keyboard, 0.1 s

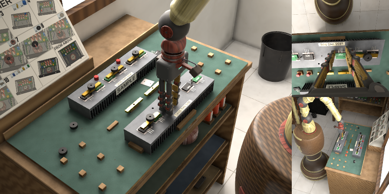R 62 802 864, -1 100 0, -61 0 -79, 35. Base. Camera 890, -1 67 74, 100 2 0

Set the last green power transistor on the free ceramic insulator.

> x35
